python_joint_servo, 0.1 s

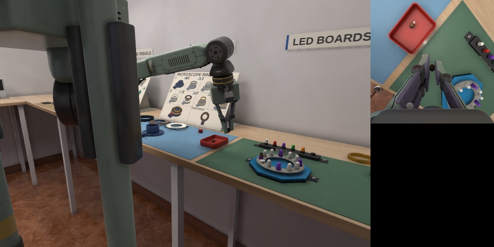R joints -28 95 73 129 90 96 61, 569 -243 915, 24 -11 -97, 30 -94 18, 9. Torso joints 619. Base. Camera -129 -317 1096, 92 30 -25, 31 -95 0
arm.servo_j([-0.484, 1.665, 1.272, 2.246, 1.566, 1.678, 1.056])
arm.gripper.move(0.009)
torso.move(0.619)
base.move(0.000, 0.000, 0.000)

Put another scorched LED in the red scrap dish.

arm.servo_j([-0.626, 1.620, 1.294, 2.295, 1.676, 1.621, 1.161])
arm.gripper.move(0.000)
